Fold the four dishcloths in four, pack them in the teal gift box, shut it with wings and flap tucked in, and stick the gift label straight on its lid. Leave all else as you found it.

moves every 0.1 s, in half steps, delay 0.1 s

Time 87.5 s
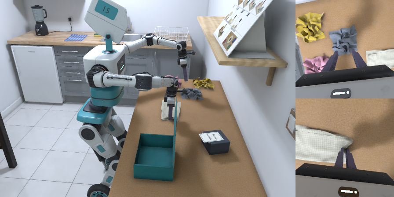C527 R543714595501600500491500400010e500622537 L579681687520598498490500400056e507616735

R498504496
hold
R499504497
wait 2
R500494500
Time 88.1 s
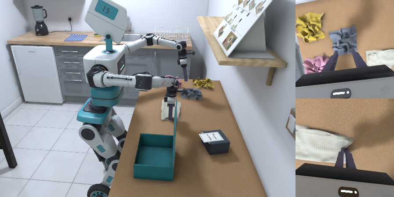C527 R543714594500600500491500400009e500622537 L579681687520598498490500400056e507616735

R499484502497500501500
R501472510496500500500
R501464514496500500500
R501462517494500501500
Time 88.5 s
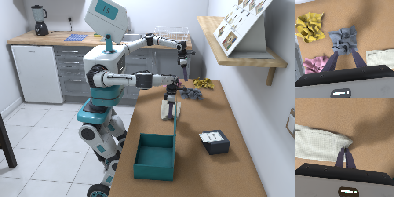C527 R543709596500600498491498400009e501620538 L579681687520598498490500400056e507616735

R503464518492500502500e507474530
R503464523492502502500e509474536
R502462527490502501500e508476540
R502464532488500500500
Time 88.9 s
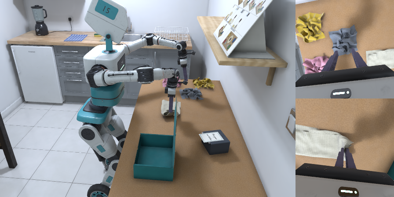C527 R543701600499600492490492401009e502615544 L579681687520598498491500400056e507616735

R506464536486498501500
R505470541485500502500
R504474543485500502500
R505480545483500501500
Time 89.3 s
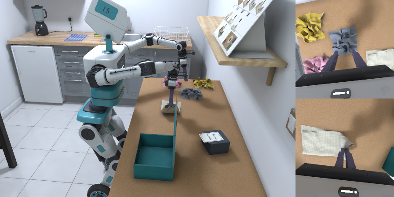C527 R544694608498598482491482402009e505611558 L579681687520598498491500400056e507616735

R505486550481500500500
R505492553478500501500
R506492551478500501500
R503494537486500501500
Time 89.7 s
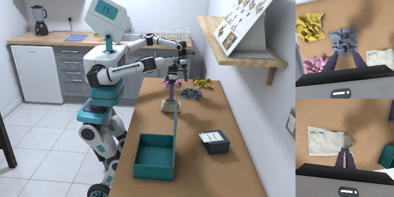C527 R545691619496594467491467406009e506613578 L579681687520598498491500400056e507616735

R501498517494500499500
hold
hold
hold
